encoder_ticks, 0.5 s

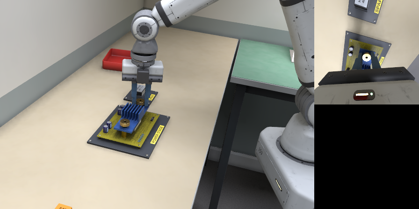R joints 6 23 103 0 55 83, 566 -56 62, -1 0 -100, -100 -2 1, 24. Torso joints 366. Base. Camera 620 831 540, -10 -87 -48, -99 6 9
2120,2306,3221,2049,2672,2989,24,366,0,0,2048

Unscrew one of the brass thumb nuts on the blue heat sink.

2121,2304,3224,2052,2668,2202,0,366,0,0,2048
